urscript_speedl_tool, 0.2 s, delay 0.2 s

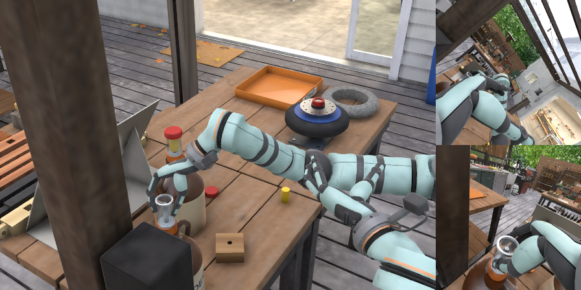R -121 631 748, -17 88 -45, -95 -2 32, 26, tips 16 20 104, 20 58 105, 3 59 105. L 186 430 606, 31 -17 94, 94 -9 -32, 81, tips 13 10 103, 18 -89 104, 3 -89 105. Base. Camera 898, -1 54 84, 100 2 0

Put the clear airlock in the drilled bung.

speedl(in_tool([0.005, 0.000, -0.006, 0.00, 0.00, 0.00]), a=5) # right
rq_move(220) # right
set_thumb([0.000, 0.000, 0.000]) # right
set_index([0.000, 0.000, 0.000]) # right
set_middle([0.000, 0.000, 0.000]) # right
speedl(in_tool([-0.001, -0.002, 0.000, 0.00, 0.00, 0.00]), a=5) # left
rq_move(0) # left
set_thumb([0.000, 0.000, 0.000]) # left
set_index([0.000, 0.000, 0.000]) # left
set_middle([0.000, 0.000, 0.000]) # left
set_base([0.000, 0.000, 0.00])
